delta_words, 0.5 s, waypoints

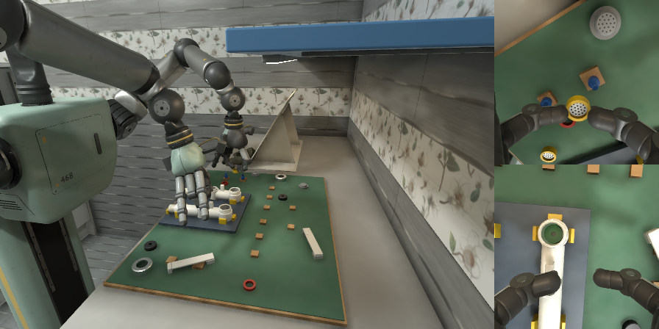R -102 313 551, 31 95 -10, -7 -8 -99, 28, tips 0 -23 129, 23 99 132, 0 22 131, -23 103 129. L -45 345 820, 0 100 1, 71 0 -70, 16, tips 0 19 129, 23 -87 141, 0 -15 131, -23 -88 140. Base. Camera 397, -1 37 93, 100 2 0

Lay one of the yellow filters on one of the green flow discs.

R right 37 up 12 near 62 tipaway 2 cw 9 tipleft 6 open 1t500499500i500504496m500501500r500499501 L right 3 up 18 near 137 cw 38 close 15t500497498i500495496m500505498r500504502 B500500500
